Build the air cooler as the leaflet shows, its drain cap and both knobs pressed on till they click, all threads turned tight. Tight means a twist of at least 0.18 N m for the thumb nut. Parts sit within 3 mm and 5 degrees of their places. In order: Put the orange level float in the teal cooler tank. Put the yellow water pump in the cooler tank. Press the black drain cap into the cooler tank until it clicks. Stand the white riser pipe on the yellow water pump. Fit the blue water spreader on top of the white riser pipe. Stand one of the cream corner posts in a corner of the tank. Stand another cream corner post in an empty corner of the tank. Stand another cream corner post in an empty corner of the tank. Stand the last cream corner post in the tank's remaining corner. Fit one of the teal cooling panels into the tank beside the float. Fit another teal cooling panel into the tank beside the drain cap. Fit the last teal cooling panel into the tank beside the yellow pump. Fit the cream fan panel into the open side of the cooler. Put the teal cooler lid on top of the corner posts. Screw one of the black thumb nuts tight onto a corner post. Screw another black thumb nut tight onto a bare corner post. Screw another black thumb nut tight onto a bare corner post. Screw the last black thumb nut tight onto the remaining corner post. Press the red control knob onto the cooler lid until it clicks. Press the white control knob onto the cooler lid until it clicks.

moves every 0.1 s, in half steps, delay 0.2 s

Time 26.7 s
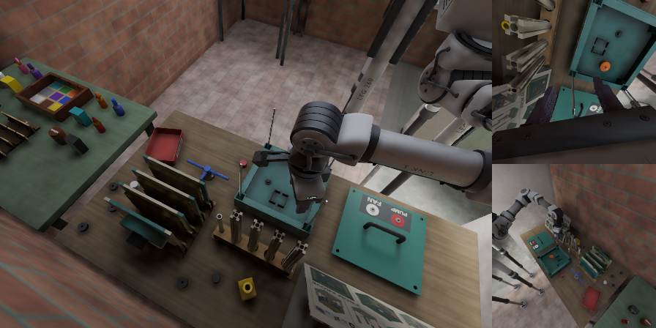C558 R528626303508600500493500600062e612565281

R436494401500498506500
R436504404500500506500
R437526408498500507500
R443548414498498507500
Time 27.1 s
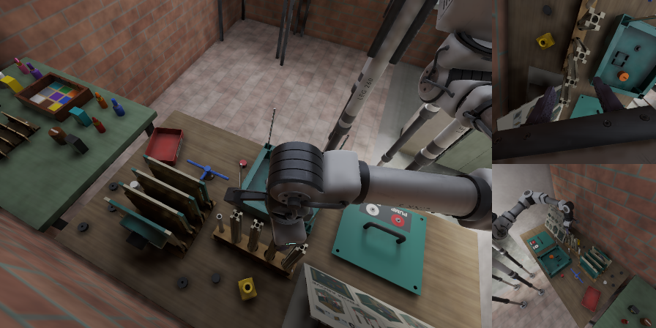C558 R513625280503600501492500600062e604569281

R453574431
R465596450498500504500
R479610471
R489616485
